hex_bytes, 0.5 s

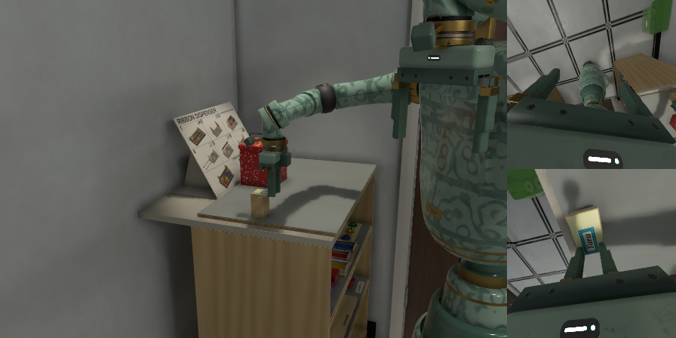R 48 408 1190, -1 100 1, 40 0 92, 28. L 251 134 604, -1 100 0, -60 0 80, 110. Base. Camera 502, -1 28 96, 100 3 0

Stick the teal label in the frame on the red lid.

8618906528008028D8C89800800800800800800000800800800
